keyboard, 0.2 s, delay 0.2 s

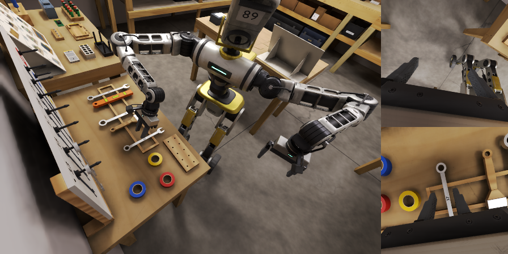R -128 673 456, -30 92 -25, -64 0 77, 37. L 413 549 280, 0 100 0, -82 0 58, 110. Base. Camera 760, 12 79 60, 99 -16 0

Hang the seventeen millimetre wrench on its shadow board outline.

R> f19 i6 l7
